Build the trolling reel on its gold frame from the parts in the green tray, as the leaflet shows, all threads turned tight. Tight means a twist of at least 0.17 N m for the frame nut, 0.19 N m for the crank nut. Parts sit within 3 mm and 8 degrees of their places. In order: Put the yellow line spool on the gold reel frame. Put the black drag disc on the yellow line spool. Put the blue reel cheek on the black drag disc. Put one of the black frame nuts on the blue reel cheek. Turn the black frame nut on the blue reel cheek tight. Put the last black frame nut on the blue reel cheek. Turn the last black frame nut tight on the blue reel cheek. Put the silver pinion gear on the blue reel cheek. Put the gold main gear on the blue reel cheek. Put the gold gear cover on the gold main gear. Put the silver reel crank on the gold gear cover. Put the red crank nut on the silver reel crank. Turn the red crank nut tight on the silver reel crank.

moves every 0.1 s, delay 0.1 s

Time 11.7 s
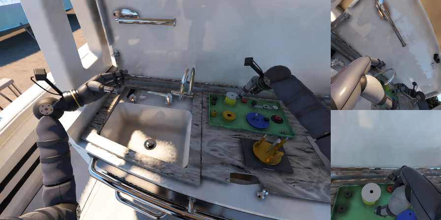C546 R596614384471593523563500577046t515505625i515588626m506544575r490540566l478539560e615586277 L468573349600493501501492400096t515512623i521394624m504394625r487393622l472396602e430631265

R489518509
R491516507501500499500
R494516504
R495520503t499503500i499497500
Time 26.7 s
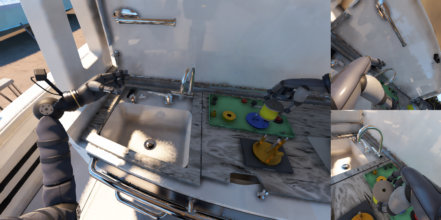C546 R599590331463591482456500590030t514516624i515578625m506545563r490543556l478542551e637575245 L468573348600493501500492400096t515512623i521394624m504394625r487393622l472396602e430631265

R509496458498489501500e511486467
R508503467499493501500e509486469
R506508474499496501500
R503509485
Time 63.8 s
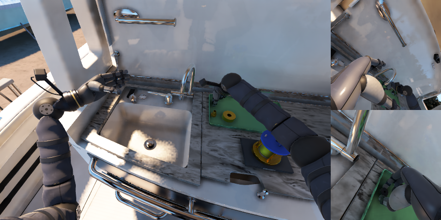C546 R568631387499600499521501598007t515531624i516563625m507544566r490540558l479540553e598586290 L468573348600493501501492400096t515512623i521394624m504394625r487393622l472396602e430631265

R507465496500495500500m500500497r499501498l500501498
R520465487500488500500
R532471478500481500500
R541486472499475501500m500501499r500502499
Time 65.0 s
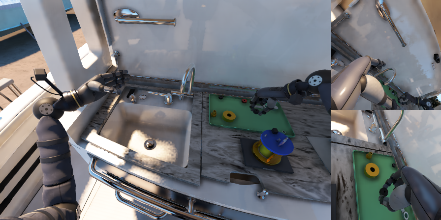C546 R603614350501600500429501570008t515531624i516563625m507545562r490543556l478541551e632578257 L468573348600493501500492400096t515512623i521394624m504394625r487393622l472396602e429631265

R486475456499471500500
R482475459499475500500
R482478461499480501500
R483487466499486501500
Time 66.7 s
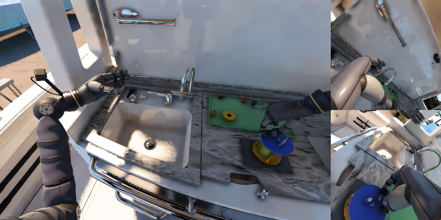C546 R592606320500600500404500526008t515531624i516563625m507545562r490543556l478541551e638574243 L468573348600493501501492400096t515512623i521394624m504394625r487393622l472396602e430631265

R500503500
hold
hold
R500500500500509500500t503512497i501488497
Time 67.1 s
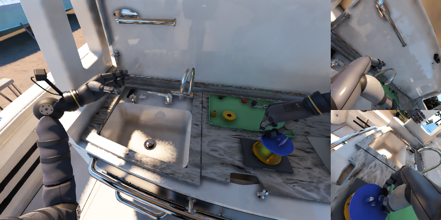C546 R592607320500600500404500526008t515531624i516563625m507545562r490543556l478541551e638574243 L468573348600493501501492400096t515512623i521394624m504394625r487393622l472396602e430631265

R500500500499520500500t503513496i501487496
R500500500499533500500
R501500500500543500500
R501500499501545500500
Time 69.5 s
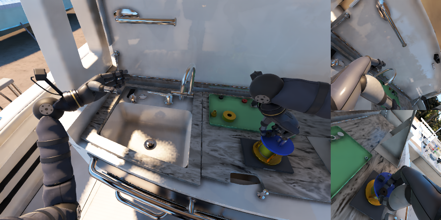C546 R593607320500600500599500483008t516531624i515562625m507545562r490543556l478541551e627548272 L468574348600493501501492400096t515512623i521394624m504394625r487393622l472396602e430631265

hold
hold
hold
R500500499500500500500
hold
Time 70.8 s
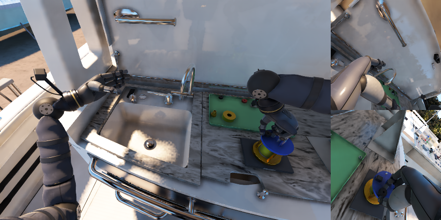C546 R593607320500600500596500473011t516528625i515563625m507545562r490543556l478541551e625546273 L468573348600493501501492400096t515512623i521394624m504394625r487393622l472396602e430631265

hold
Ri500502500m500499503r500498502l500499501
R500500500500498500500m500498507r500499504l501497503
R500500500500491500500t500501500m500498508r500497505l501498505e501493497
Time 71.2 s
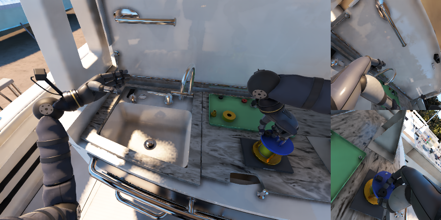C546 R593607320500600500596500474015t516525625i515566625m507544564r490542557l478541552e625546273 L468573348600493501501492400096t515512623i521394624m504394625r487393622l472396602e430631265

R500500500500482500500m500498505r500499506
R500499500500468500500m500500502l500500502
R500500500500456500500m500500502r500500504l500500502e518497473
R500500500500451501500t499500500r500500502
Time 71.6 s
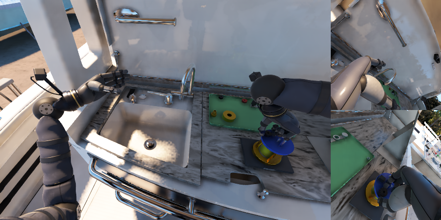C546 R593607320500600500599500511014t516526625i515567625m507542570r490540563l479539556e630544266 L468573348600493501500492400096t515512623i521394624m504394625r487393622l472396602e430631265

R500500500500450501500i499501501m500500502r500500502l500500502
R500500500500450500500m499501502e522507453
R500500500500450500500r500500501l501500502
R500500500500449501500
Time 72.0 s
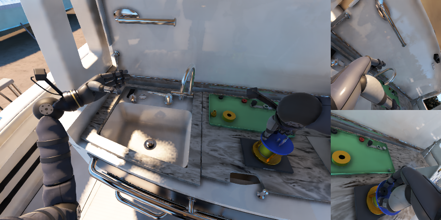C546 R593607320500600499571501571014t515526625i515568626m507542572r490540565l478539558e637546252 L468574348600493501500492400096t515512623i521394624m504394625r487393622l472396602e430631265

R500500500501450501500m500501501
R500500500501455501500m500501501
R500500500500458501500
R500500501500460501500
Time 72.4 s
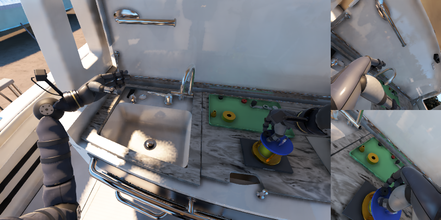C546 R592608320501600499496501600015t515526625i515568626m506543574r490540566l479539560e642552231 L468574349600493501500492400096t515512623i521394624m504394625r487393622l472396602e430631265

R500500501500462501500
R501500501500463501500
R501499501500462501500e498496510
R500499500500461501500
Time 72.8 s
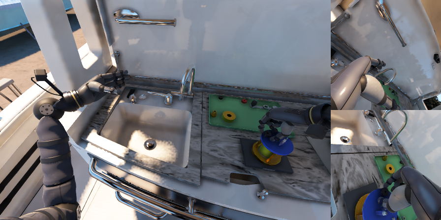C546 R593607320501600499441501581015t515526625i515568626m506544574r490540566l479539560e642551232 L468574349600493501501492400096t515512623i521394624m504394625r487393622l472396602e430631265

R499499500500463501500t500506500i501492500
R499501500500469501500
R499501500501478500500t500506500i501492500
R500500500500489500500t500503499i500495499
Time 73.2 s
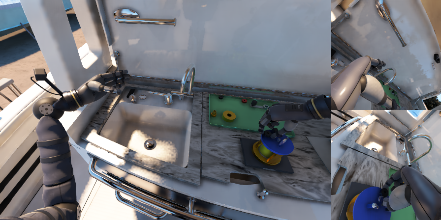C546 R592607320500600500409500542009t515529625i515563626m506544574r490540566l479539560e641550239 L468573348600493501501492400096t515512623i521394624m504394625r487393622l472396602e430631265

Rt500509497i501491497m500500499r500500499l500500499
R500501500500500500500t501512496i502488495m500500497r500500497l500500497
Rt500508498i501492497
Rm500500497r500500497l501500497
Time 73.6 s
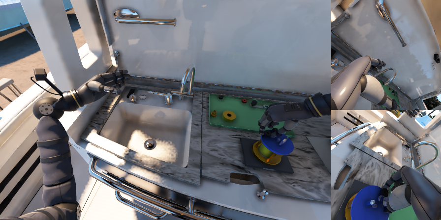C546 R592607320500600500407500537008t515530625i515561626m506544573r490540565l479539558e641550240 L468573348600493501501492400096t515512623i521394624m504394625r487393622l472396602e430631265

Rm500500497r500500497l501501498
Rm500500497l501501498
R500500500500504500500m500500497r500500497l500501498
R500500500500512500500
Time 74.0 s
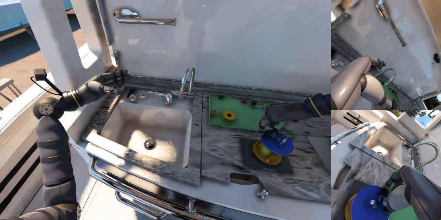C546 R592607320500600500407500537008t515530625i515562626m506544569r490540561l479540555e641550240 L468573348600493501501492400096t515512623i521394624m504394625r487393622l472396602e430631265

R500500500500522500500m500500497r500501498l500501498
R501500500500531500500e503499479
R501500500500537500500
R501500500500539500500t502509498i502490498m500500499r499501499
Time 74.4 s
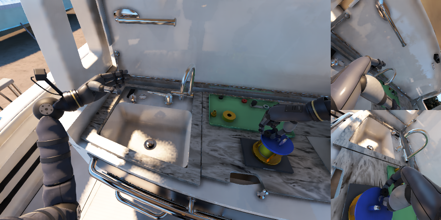C546 R592607320500600500423500564008t514530624i515562626m506544566r490541559l479541553e642550234 L468573348600493501500492400096t515512623i521394624m504394625r487393622l472396602e430631265

R501500500500538500500t502510497i502489497m500500498l500500499
R501500500500538499500t502512497i502486496r500501498l500501499
R501500500500539499500t502513496i502485495m500501498r500501498
R501500500500540500500t501514496i502483494
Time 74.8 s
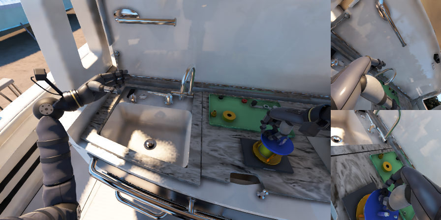C546 R592607320500600499478501598007t515531624i516563626m506544564r490542557l479542552e642551230 L468573348600493501500492400096t515512623i521394624m504394625r487393622l472396602e430631265

R501500499500543500500l500500499
R501500499500546500500r500501499
R501500499500549499500
R501500499500550499500
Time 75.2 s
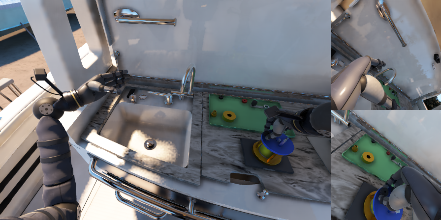C546 R593607320499600500544500590008t515531624i515562626m506545563r490543556l478542551e640548244 L468573348600493501501492400096t515512623i521394624m504394625r487393622l472396602e430631265

R501500499500549500500e480487550
R501500498499549500500t500511497i502487496
R500500498499549499500t500507498i502491497e477490543
R500500498499549499500t499506498i501492498m500499501r500500501l500500501e474483538
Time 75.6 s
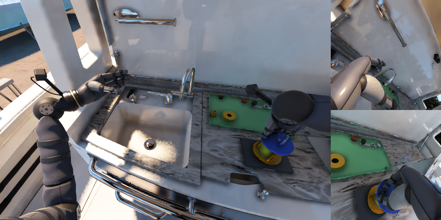C546 R593608320499600500594501535008t516531624i515562626m506545563r490543556l478542551e631544265 L468574348600493501501492400096t515512623i521394624m504394625r487393622l472396602e430631265

R500499498499545499500e475478530
R499499499500538500500t500507498r500499501e479478521
R500499499500527500500t500504499i501497499e485484513
R500499498500514500500t501500500i501500500m500501499r500500499l500500499
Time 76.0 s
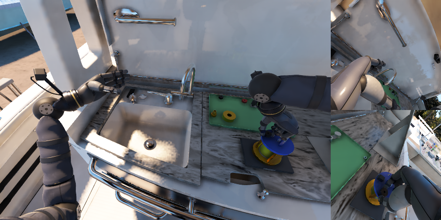C546 R593607320500600500596500473009t515530624i515562626m506544564r490543557l478542552e622535274 L468573348600493501501492400096t515512623i521394624m504394625r487393622l472396602e430631265

R500499499500500500500t500499500i500502500
R500499499500487500500t500497500i500503500
R500499500500471500500t500496500i500504500
R500500500500457501500i500503500e515496478
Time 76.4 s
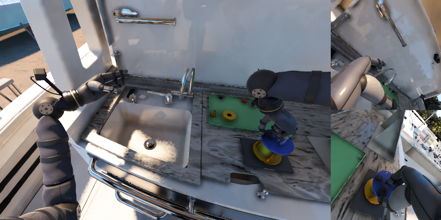C546 R593607320500600500597500475012t516528624i516564626m506545563r490543556l478542551e622535274 L468573348600493501501492400096t515512623i521394624m504394625r487393622l472396602e430631265

R501500500500450501500t499499500i499503500m500499505r500499502l501498502
R500499500500448500500t499501500m500499506r500498506l501499503
R500500500500448500500i499502500m500499504l501498506
R500500500500449501500m500500502
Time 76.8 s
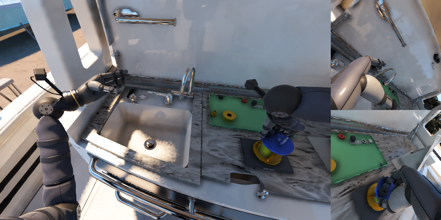C546 R593607320500600499584501554016t515525625i515568626m506544568r490541560l478540553e634537256 L468573349600493501500492400096t515512623i521394624m504394625r487393622l472396602e430631265

R500500500501449501500m500500502r500500504l500500503
R500500500501450500500r500499503l500500502
R500499500501454500500m500500502r500500502l500500502
R500499501501458501500m500500502r500500502
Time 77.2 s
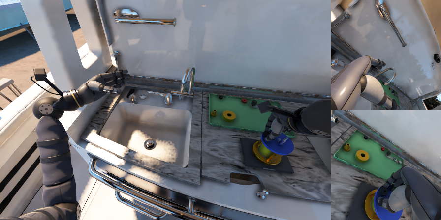C546 R592607320501600499523501597015t515526625i515568626m507544570r490540564l478540558e641546236 L468573349600493501500492400096t515512623i521394624m504394625r487393622l472396602e430631265

R500500501500461501500m500500502l500500501
R501500500500462501500m500500502
R501500500500463501500m500500502
R500500501500463501500m500500502l501500501
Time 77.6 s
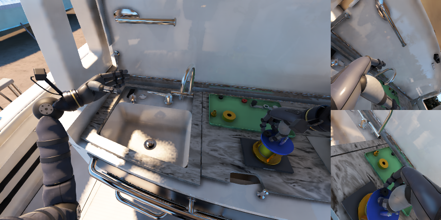C546 R593607320501600500464501593015t515526625i515568626m507544572r490540566l478539559e642549230 L468573348600493501501492400096t515512623i521394624m504394625r487393622l472396602e430631265

R500500501500463501500m500500502
R500500501500462501500e499504516
R499500500500464501500t500505500i500493500
R499501500500470501500
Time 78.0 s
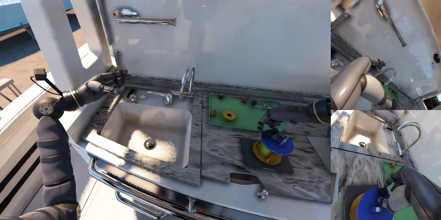C546 R592607320500600500419500559015t515526625i515568626m507543574r490540566l479539560e641550236 L468573348600493501501492400096t515512623i521394624m504394625r487393622l472396602e430631265

R500500500501479500500t500505500i501493500
R500500500500490500500t500501499
Rt500506498i501492498m500500499r500500499l500500499
Rt501512497i502487496m500500497r500500497l500500497
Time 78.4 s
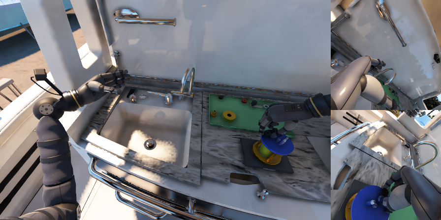C546 R592607320499600500407500537009t515529625i515563626m507544574r490540566l479539560e641550240 L468573348600493501501492400096t515512623i521394624m504394625r487393622l472396602e430631265

Rt501515496i502485495
R500500500500505499500m500500497r500500497l501500497
R500500500500513499500t500515496i502484495m500500497r500500497l501500498
R501500500500523500500t500513497i502487496m500500497l500500498
